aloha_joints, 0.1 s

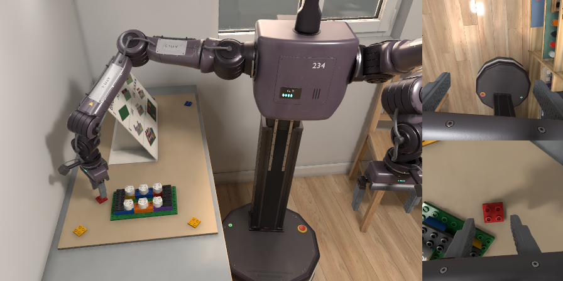R joints 56 100 -89 80 -58 11 -64, 264 -656 858, 1 0 -100, -68 -73 -1, 46. L joints 132 25 -125 95 -73 35 153, 508 142 1114, 0 0 -100, 0 -100 0, 110. Torso joints 766. Base. Camera 1065 -226 1730, -78 -4 -62, -6 100 0
[2.295, 0.444, -2.175, 1.656, -1.269, 0.619, 2.678, 1.00, 0.979, 1.740, -1.554, 1.390, -1.016, 0.192, -1.112, 0.42, 0.766, 0.000, 0.000, 0.000]

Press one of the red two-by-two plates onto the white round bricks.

[2.295, 0.443, -2.175, 1.654, -1.269, 0.619, 2.677, 1.00, 0.948, 1.699, -1.595, 1.352, -0.946, 0.206, -1.099, 0.42, 0.766, 0.000, 0.000, 0.000]
